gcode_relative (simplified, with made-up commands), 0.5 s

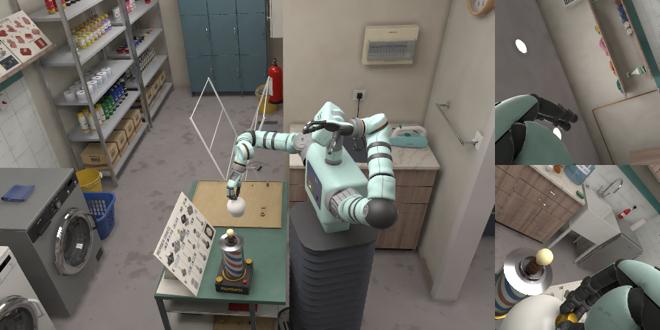R 392 -91 1260, 0 -1 -100, 74 67 -1, 7, tips 13 28 104, 20 46 105, 6 49 105. L 156 257 1711, 81 55 -21, -58 69 -44, 81, tips 13 10 103, 18 -89 104, 3 -90 105. Base. Camera 511 1226 2340, -11 -81 -57, -98 18 -6

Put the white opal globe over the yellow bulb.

T1 G91 G1 X34.3 Y90.8 Z62.0 A-0.1 B0.0 C2.0 S0.0
T2 G91 G1 X0.5 Y0.8 Z-0.2
